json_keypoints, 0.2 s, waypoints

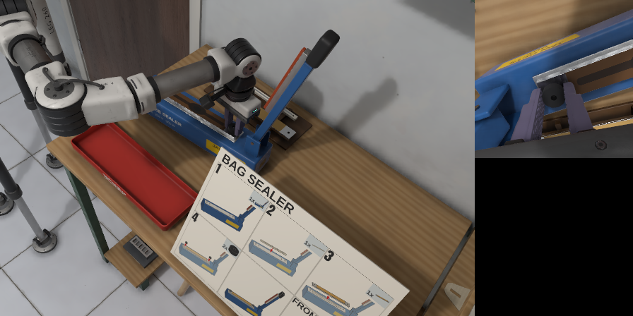R 765 176 912, 1 1 -100, -98 18 0, 24. Base. Camera 1092 -437 1725, -26 53 -81, 83 55 9
{"arm": {"points": [764.4, 175.1, 1031.7, 786.9, 171.9, 911.8, 743.3, 179.8, 911.6]}, "base": [0.0, 0.0, 0.000]}

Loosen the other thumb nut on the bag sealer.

{"arm": {"points": [764.5, 175.3, 1031.7, 774.6, 178.9, 911.8, 755.6, 172.8, 911.6]}, "base": [0.1, -0.1, 0.000]}
